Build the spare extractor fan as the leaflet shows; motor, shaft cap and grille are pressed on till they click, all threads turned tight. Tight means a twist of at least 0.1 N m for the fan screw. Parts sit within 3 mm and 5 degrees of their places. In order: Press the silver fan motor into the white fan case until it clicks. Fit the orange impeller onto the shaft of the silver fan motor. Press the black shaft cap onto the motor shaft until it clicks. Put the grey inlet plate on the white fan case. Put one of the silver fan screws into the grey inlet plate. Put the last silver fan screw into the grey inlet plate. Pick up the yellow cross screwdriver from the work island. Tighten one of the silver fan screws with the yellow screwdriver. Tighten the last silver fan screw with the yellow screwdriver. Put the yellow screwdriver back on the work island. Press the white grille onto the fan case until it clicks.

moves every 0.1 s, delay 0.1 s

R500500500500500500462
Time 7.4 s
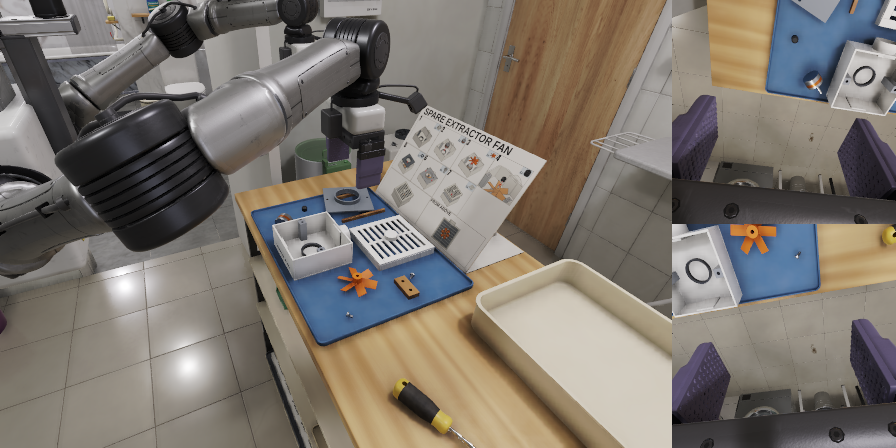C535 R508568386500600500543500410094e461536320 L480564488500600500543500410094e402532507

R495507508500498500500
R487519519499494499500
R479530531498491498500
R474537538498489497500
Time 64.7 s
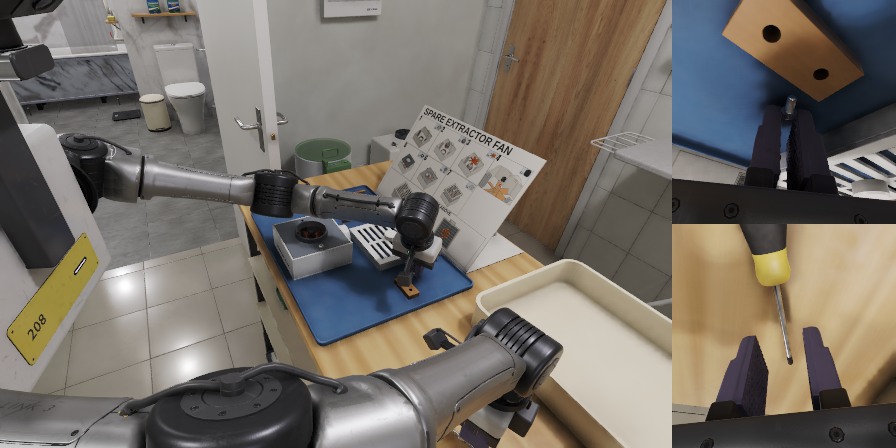C535 R552635316501600500566500575030e485565276 L549644412515596523417500556009e466607432

L491458505495518489500
L482455510493526484500
L471463514493530479500
L462473517495532476500
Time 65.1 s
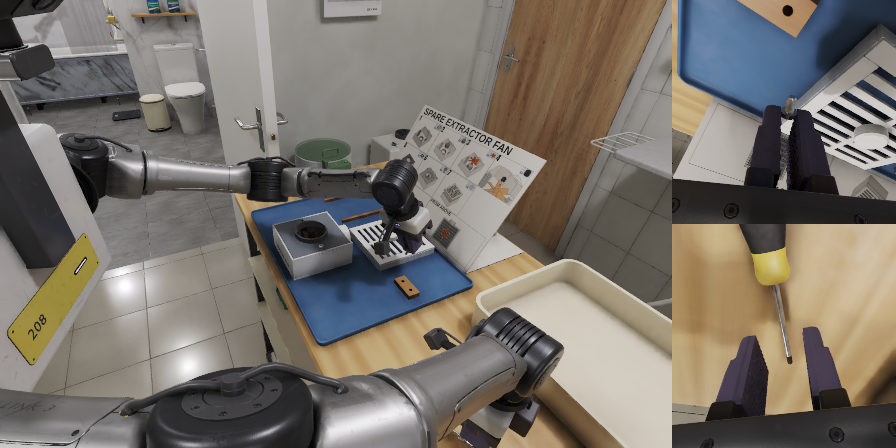C535 R552635316501600500566500575030e485565276 L544628415537592509437518575009e460606447

L453486520496532474500
L449493522498530473500
L446497524500528471500
L446496524502526470500
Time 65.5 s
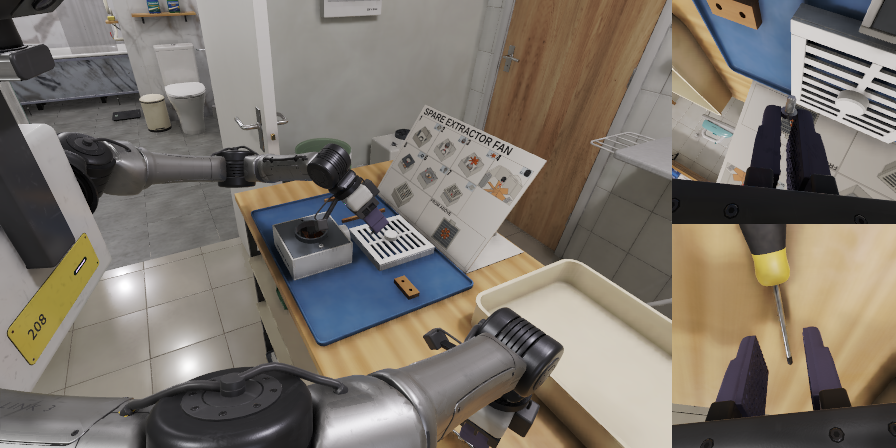C535 R552635316500600500566500575030e485565276 L524622423567572482485536592009e434612474

L448496523503522469500
L452496521503519469500
L463497514503514476500
L476497509502510485500
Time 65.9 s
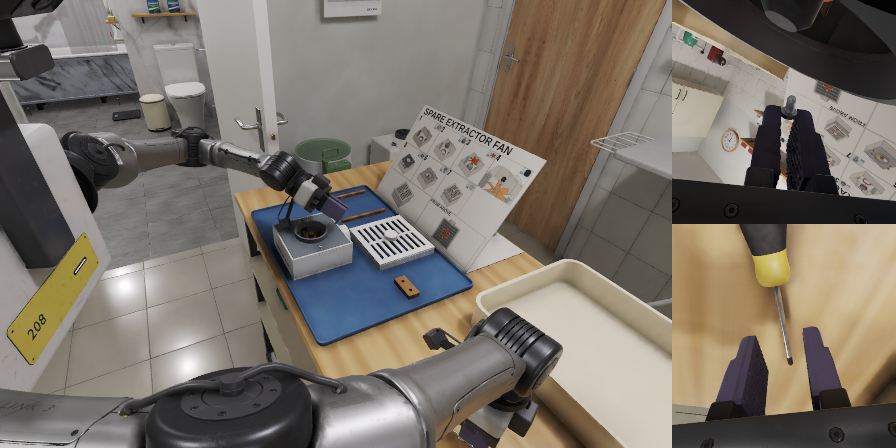C535 R552635316500600500566500575030e485565276 L504620433583540462528529592009e399605493

L484498506501507490500
L485499507501506490500
L484499507501505490500
L484499507501505490500
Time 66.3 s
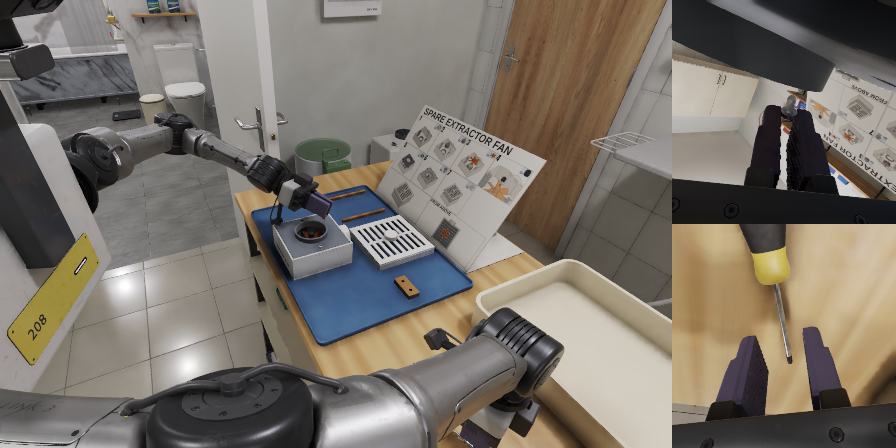C535 R552635315501600500566500575030e485565276 L496619436585527454541521589009e388596497

L485499506501506490500
L485501505501505490500
L485502506501504490500
L484503507501504490500
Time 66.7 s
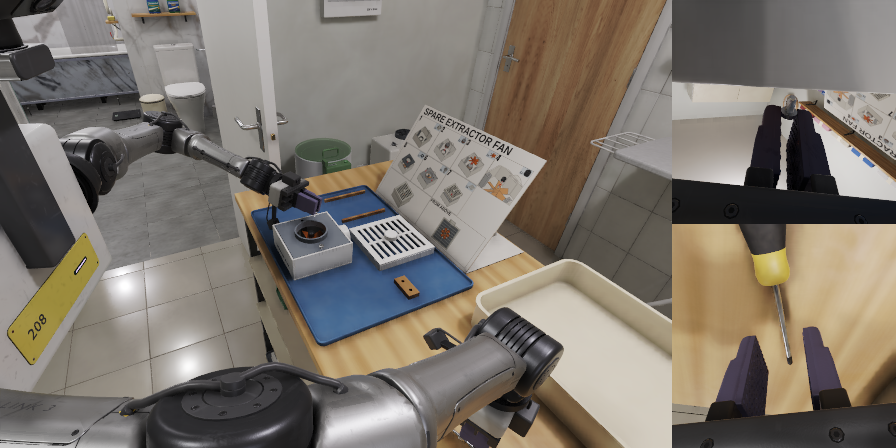C535 R552635316501600500566500575030e485565276 L490619438584515448550513586009e380595497

L485503507501504490500
L485503508502503490500
L485502507501503489500e479517493
L487505506501503492500e483517493
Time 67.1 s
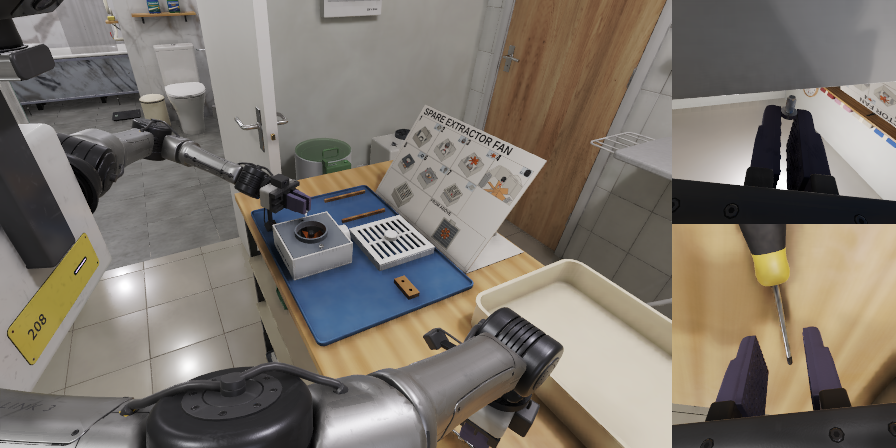C535 R552635316501600500566500575030e485565276 L483620442583504444556503583009e371600496

L493510503
L499510501500500499500
L501505500
hold
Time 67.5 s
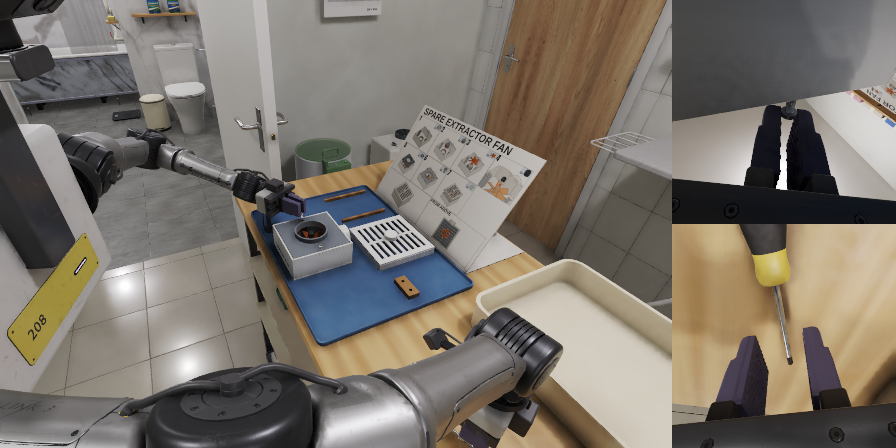C535 R552635316501600500566500575030e485565276 L481623443582499443557500582009e367606493

hold
hold
L501502500
L502504500
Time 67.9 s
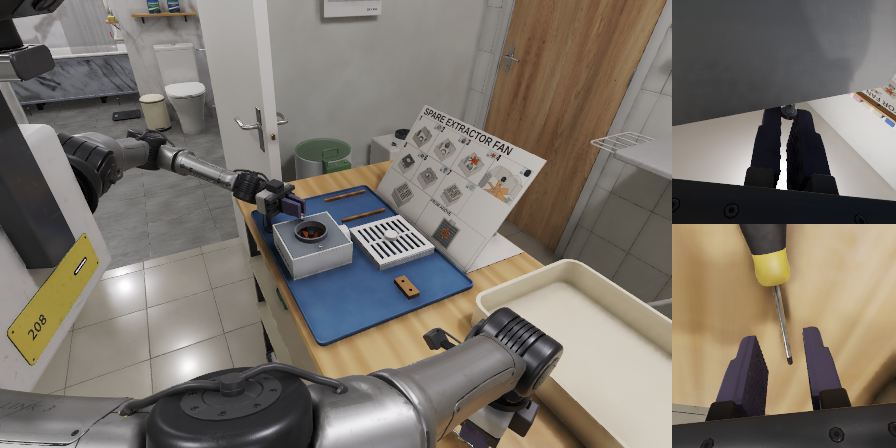C535 R552635316501600500566500575030e485565276 L481623443582499443557500582009e367606493

L501505500
L500505500
L500505500
L500505500
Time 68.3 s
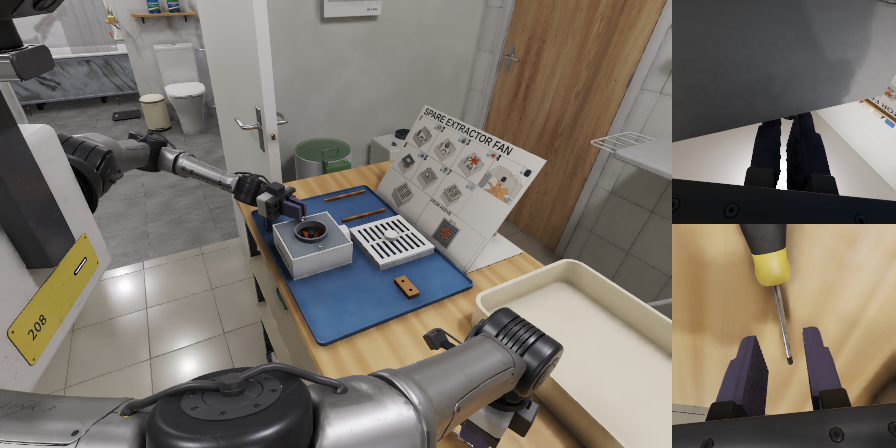C535 R552635316501600500566500575030e485565276 L481625443582499443557500582009e367607493

L500504500
hold
hold
L500501500
L500499500
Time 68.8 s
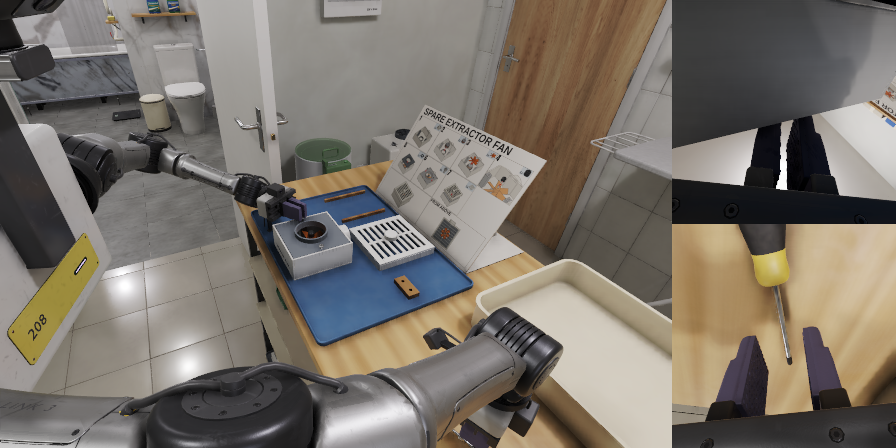C535 R552635316501600500566500575030e485565276 L481626443582499442558500582009e367609492

L500499501
hold
L501502501
L501503500
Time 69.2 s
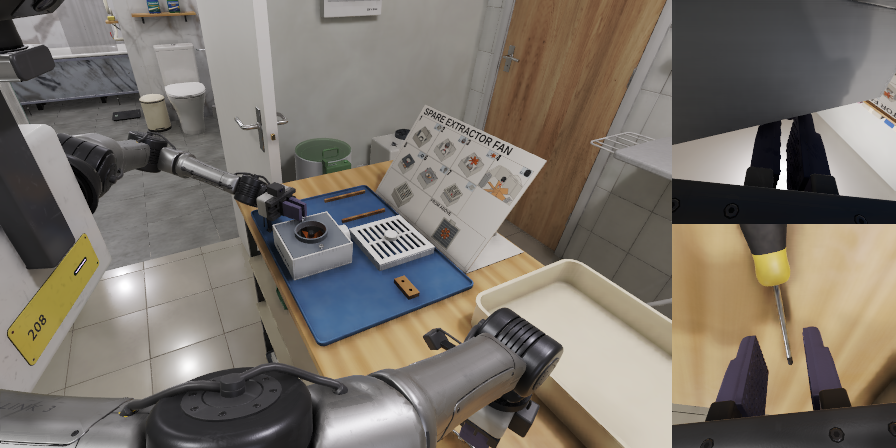C535 R552635316501600500566500575030e485565276 L481626443582500443557500582009e367608493

L500503500
hold
hold
R497515502500502501500
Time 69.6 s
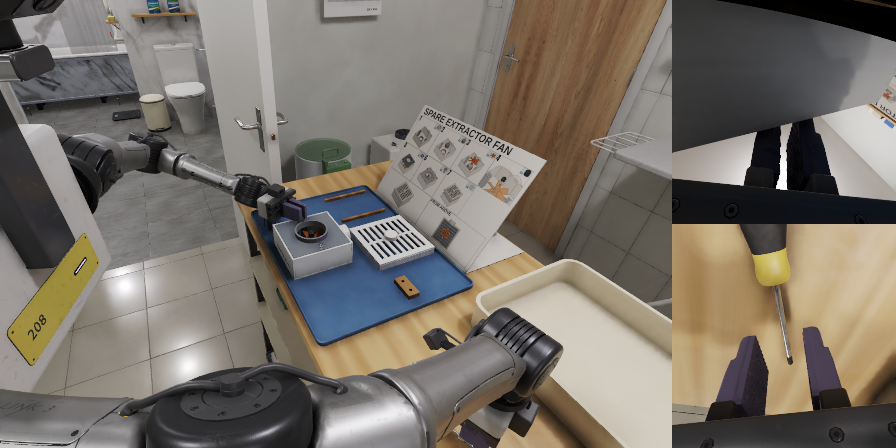C535 R552635316501600500566500575030e485565276 L481627443582499443557500582009e367608493

R494529504500504501500
R494533504500504500500
R498524502
R500513500
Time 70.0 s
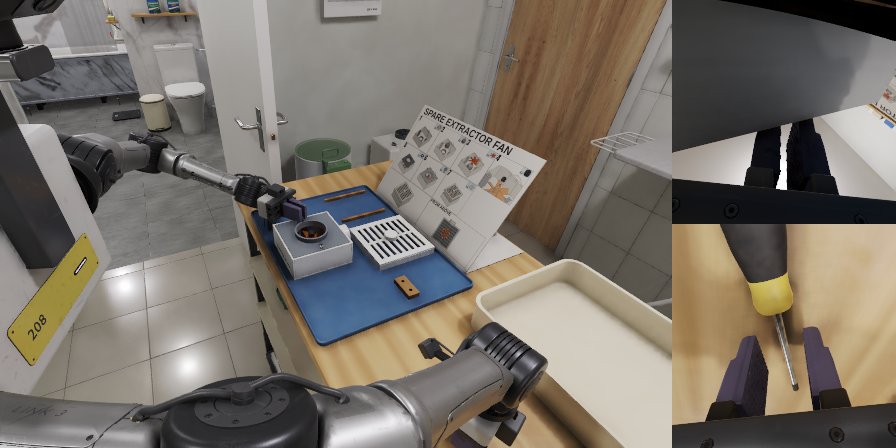C535 R551644317500600500569500573030e485570277 L481627443582499443557500582009e367608492

hold
R500500500
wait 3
R500501500500500500470 L500499500500500500540
L500499500500500500540
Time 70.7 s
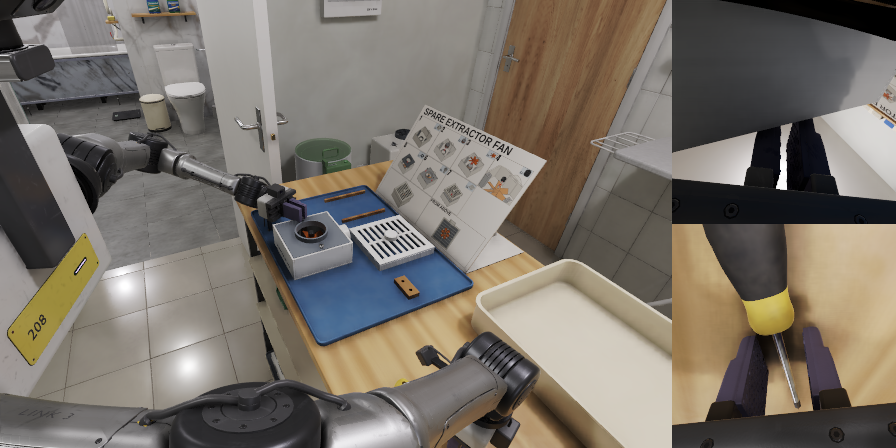C535 R551648317500600500569500572030e485572277 L481627443582499443557500582009e367608493

L500499500500500500540
L500499500500500500540
L500500500500500500536
L500499500
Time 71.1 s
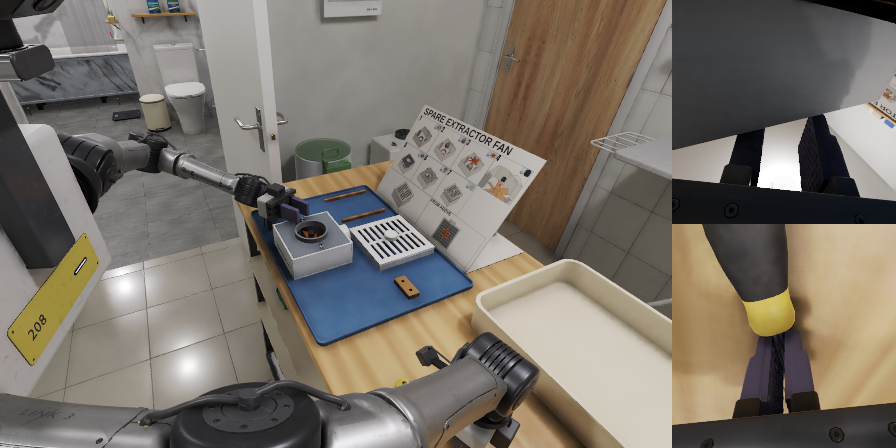C535 R551648317500600500569500572006e485572277 L481626443582500443557500582033e367608493

L500493500
R500499500 L502485499500499501500
R500490500 L511479496501493504500
R499480501501500501500 L521476492503486508500
